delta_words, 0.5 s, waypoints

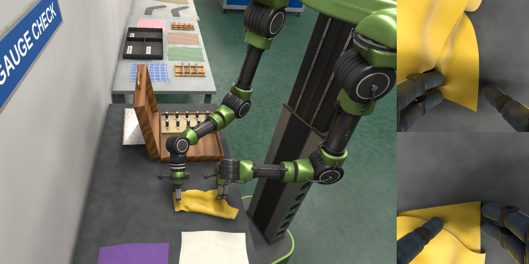R -18 996 718, 0 100 0, -12 0 99, 42, tips 0 -30 145, 12 29 147, -12 29 147. L 165 996 745, 0 100 1, -12 -1 99, 42, tips 0 30 146, 12 -29 147, -12 -29 147. Base. Camera 1015, 5 66 75, 100 -7 0

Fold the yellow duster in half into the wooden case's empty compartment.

R left 1 down 2 near 1 close 10t500508500i500491500m500491499 L right 1 down 3 tipaway 0 close 11t500491500i500509500m500508500 B500500500
